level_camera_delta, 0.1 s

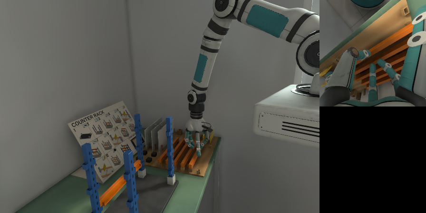R 161 470 935, -1 100 0, -92 -1 38, 28, tips 0 -22 147, 113 -37 129, 13 17 146, -13 18 147, -113 -37 129. Base. Camera 1368, -1 26 96, 100 5 0

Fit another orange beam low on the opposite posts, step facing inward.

R503505500500502499501t500500500i500500500m501501499r500500500l500500500 B500500500
